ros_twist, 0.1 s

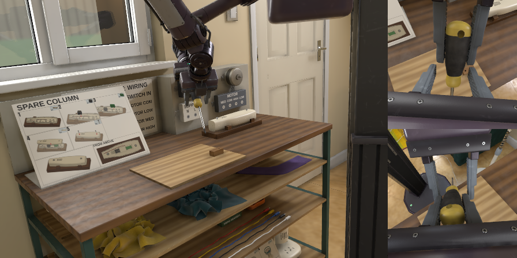R 412 -140 1002, -36 61 -71, 86 51 0, 33. L 401 -116 978, 34 -57 -75, -86 -50 0, 55. Base. Camera 17 939 1182, 34 -90 -26, -94 -33 -8

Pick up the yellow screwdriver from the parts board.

right_twist: {linear: {x: 0.000, y: 0.000, z: 0.000}, angular: {x: 0.00, y: 0.00, z: 0.00}}
right_gripper: {position: 0.001}
left_twist: {linear: {x: -0.026, y: 0.046, z: 0.050}, angular: {x: 0.00, y: 0.00, z: 0.00}}
left_gripper: {position: 0.055}
cmd_vel: {linear: {x: 0.000, y: 0.000}, angular: {z: 0.00}}
